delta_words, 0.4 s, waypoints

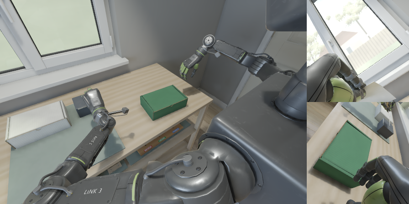R 234 488 769, -1 100 3, -90 1 -43, 36, tips 15 21 124, 21 72 125, 4 73 125, -12 73 122, -27 76 109. L -290 470 551, -48 49 73, 26 87 -41, 0, tips 15 -39 124, 21 -49 125, 4 -52 125, -12 -48 121, -27 -49 109. Base. Camera 1425, 1 68 73, 100 -2 0

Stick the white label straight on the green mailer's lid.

R right 0 close 1t500500500i500500500m500500500r500500500l500500500 L right 158 down 4 away 34 cw 1t501488496i500504498m501503498r500501500l500500500 B500500500
